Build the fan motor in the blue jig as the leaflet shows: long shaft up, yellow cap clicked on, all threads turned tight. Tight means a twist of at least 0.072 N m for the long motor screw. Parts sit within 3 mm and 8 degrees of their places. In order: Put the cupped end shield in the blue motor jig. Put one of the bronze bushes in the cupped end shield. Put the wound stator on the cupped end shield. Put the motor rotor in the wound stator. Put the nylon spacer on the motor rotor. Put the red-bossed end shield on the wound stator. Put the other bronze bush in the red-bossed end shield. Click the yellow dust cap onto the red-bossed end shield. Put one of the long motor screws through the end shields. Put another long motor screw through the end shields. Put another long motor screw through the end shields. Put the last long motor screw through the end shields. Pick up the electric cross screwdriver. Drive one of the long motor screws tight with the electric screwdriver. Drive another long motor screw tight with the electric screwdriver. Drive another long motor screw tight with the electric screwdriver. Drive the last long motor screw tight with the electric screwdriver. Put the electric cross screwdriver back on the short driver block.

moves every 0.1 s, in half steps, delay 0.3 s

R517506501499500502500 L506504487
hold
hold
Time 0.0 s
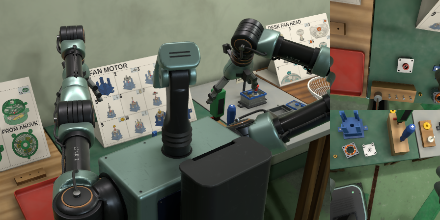C530 R552657547497589546589481542126t500425646i512574647m488574647e629628487 L431685575501600500581499559126t500575645i512426647m488426647e449655501

hold
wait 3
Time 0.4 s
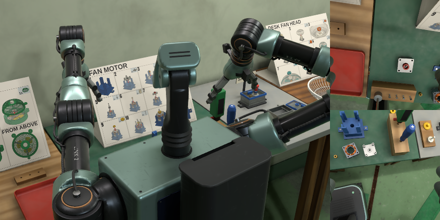C530 R551657546496589545589483542126t500425646i512574647m488574647e629628486 L431685575501600500581499558126t500575645i512426647m488426647e449655501

hold
hold
hold
R517506499 L508502488
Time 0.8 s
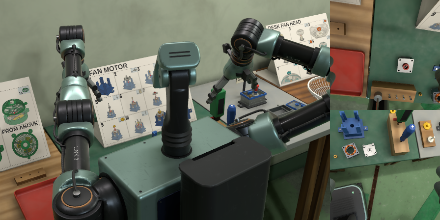C530 R551657547496589545589483542126t500425646i512574647m488574647e629628486 L431685575501600500581499558126t500575645i512426647m488426647e449655501

R517498499e454426458 L508494488e481480494
R517486501e454416461 L507484485e483476496
R517476501e454404464 L507474485e481468497
R517468501e453398460 L506466487e481450494
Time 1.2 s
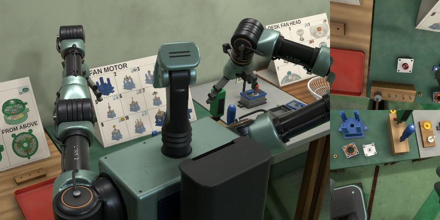C530 R552656546496589545589482542126t500425646i512574647m488574647e629627486 L431684575501600500581499558126t500575645i512426647m488426647e449653501

R518458500e449388452 L506454487e482430490
R518452500e444384445 L506450487e483416489
R517460499e448388453 L507456485e484432491
R516462500e450390457 L506458484e481446494
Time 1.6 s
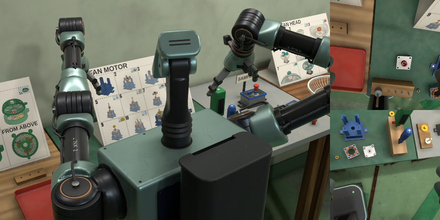C530 R552648547496589545589482542126t500425646i512574647m488574647e629619485 L431676576501600500581499558126t500575645i512426647m488426647e449644501

R517464501e450392460 L507462485e480456496
R517462501e450390457 L507460485e481452494
R518466500e451392461 L509464484e480462496
R517466499e450392460 L507464482e480460496
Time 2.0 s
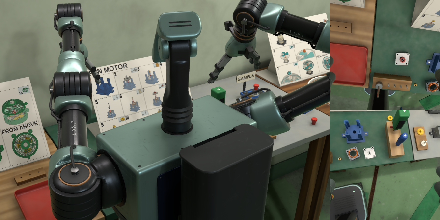C530 R552637547496589545589482542126t500425646i512574647m488574647e629609484 L431665576501600500581499558126t500575645i512426647m488426647e449631500

R518462500e450390457 L507462482e480456496
R518462500e450390457 L507462482e480454496
R518464500e448390459 L507464482e480456496
R517468501e450390460 L507466482e479462498
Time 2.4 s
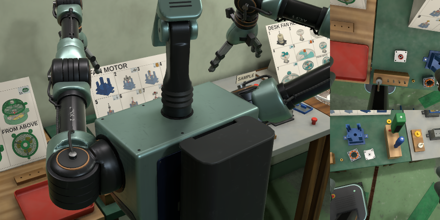C530 R552629546496589545589482542126t500425646i512574647m488574647e629600485 L431657576501600500581499558126t500575645i512426647m488426647e449622500

R517466501e448390459 L507464482e480460496
R518466500e448390456 L508466481e480458496
R518468500e450392457 L508466481e480460496
R520468498e448392459 L508466481500500500500e479464498
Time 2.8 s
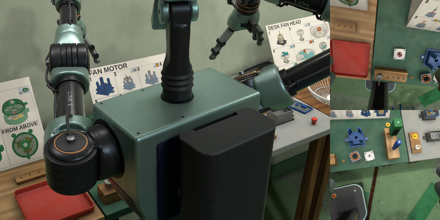C530 R552620547496589545589482542126t500425646i512574647m488574647e629592485 L431648576501600500581499558126t500575645i512426647m488426647e449613500

R518468500e448390459 L508466481e477462496
R518468500e448390459 L507466482e478460495
R518466500e448388459 L507464482e477460496
R518466500e450388457 L508466481e477462496
